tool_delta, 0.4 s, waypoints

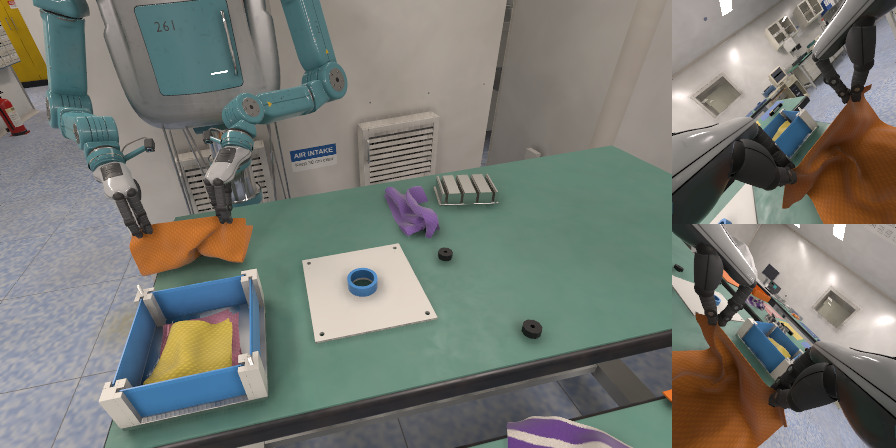R -411 397 592, 18 95 -24, 45 -30 -84, 0, tips 16 38 126, 23 49 125, 4 49 126. L -258 399 620, -8 96 -28, 10 29 95, 0, tips 12 -39 125, 17 -50 125, 4 -48 126. Base. Camera 503, -5 57 82, 100 8 0

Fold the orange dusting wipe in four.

R507469513492496499501t501524491i497487495m501492496 L507529514509497502500t505477491i502514495m501506497
